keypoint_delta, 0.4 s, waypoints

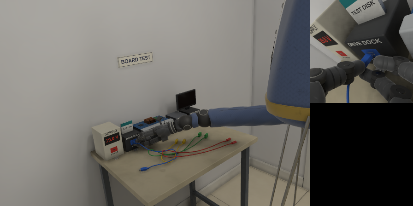R -136 527 1091, -94 33 7, 28 65 71, 0, tips 0 -6 170, 15 27 160, -15 6 177. Base. Camera 585, -3 29 96, 100 10 0

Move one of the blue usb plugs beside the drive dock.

R490498511500497505500497505t500505499i500500500m500494497 B500501500
